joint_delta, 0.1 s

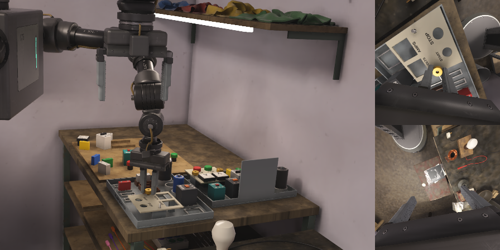R joints 153 46 -147 96 -84 38 -164, 460 -477 448, 0 0 -100, 97 26 0, 110. L joints 93 -9 -126 82 -54 7 -107, 490 -18 66, 0 0 -100, -94 34 0, 22. Torso joints 838. Camera 514 -1391 628, 6 97 -25, 100 -4 7

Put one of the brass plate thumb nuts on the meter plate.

R501498499497498502497500 L505495490500509509208488 T498
